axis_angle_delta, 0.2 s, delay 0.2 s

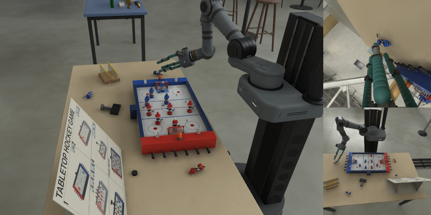R 434 -494 60, 79 -43 -45, -39 22 -89, 44. Base. Camera 732 943 739, -17 -82 -55, -98 20 1

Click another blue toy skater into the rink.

position: 0.2 -0.3 -2.3; rotation: 0.00 -0.01 -1.00 0.5
